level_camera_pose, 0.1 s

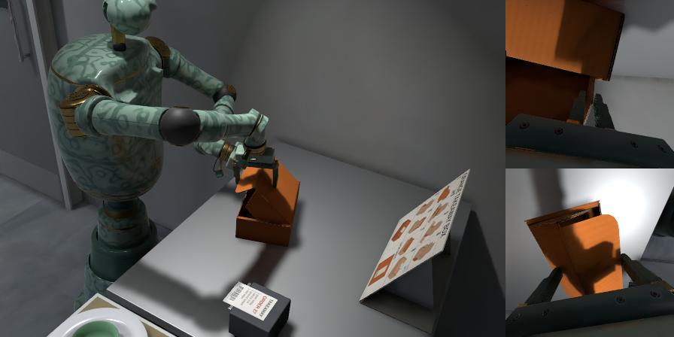R 60 821 1212, 10 99 12, -98 7 20, 106. L 89 862 1356, 94 29 -19, 19 1 98, 16. Base. Camera 980, 3 54 84, 100 -6 0
R515705553510599512402507520106 L522716589594529481519501598016 B500500500

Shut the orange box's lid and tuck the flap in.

R515705553510599512402508520106 L522715589594530481519501598016
